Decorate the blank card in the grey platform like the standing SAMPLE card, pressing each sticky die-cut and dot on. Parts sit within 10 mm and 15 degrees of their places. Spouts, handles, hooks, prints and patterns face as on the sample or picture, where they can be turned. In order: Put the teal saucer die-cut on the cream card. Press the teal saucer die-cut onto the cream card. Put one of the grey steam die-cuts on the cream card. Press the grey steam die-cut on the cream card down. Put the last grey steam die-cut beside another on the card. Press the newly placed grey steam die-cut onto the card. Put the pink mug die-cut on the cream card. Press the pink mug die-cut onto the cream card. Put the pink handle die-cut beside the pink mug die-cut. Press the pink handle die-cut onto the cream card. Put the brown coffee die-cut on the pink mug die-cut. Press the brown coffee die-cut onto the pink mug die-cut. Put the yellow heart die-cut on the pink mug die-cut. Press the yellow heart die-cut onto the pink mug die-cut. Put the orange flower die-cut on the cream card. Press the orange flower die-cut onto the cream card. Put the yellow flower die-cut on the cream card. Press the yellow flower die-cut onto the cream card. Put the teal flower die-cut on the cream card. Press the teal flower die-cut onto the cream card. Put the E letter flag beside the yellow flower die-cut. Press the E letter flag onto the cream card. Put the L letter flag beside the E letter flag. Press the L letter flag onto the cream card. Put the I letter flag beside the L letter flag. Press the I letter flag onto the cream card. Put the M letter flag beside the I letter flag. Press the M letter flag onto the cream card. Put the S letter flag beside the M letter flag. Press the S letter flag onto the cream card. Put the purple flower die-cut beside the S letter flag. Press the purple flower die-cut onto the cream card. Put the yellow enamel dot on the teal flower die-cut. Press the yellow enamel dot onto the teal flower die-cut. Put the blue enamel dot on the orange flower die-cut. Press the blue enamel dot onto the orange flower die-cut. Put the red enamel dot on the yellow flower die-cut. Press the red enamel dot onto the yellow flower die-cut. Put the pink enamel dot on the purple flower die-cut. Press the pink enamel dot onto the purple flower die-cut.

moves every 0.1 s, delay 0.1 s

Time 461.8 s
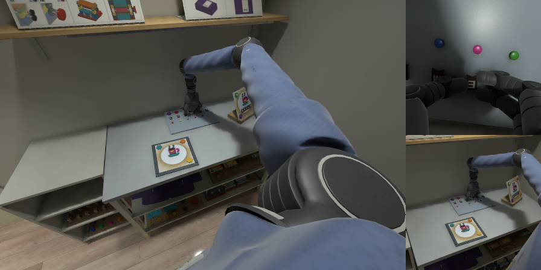C543 R484671491500600500412500453011t500481659i515514660m485514660e549545410

hold
hold
hold
hold
hold
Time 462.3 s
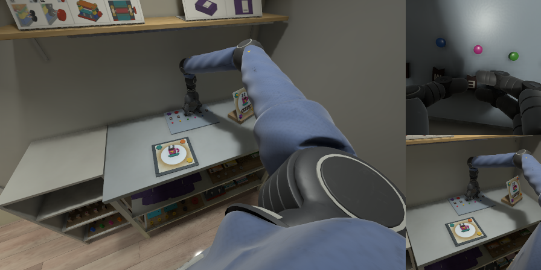C543 R484671491500600500412500452010t500481659i515513661m485513661e550547410

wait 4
R500488494t500507496i500495497m500495497
R500479489t500506497m500496498
R499477477t500505497i500496498m500497498
R497481464500502500500i500497498
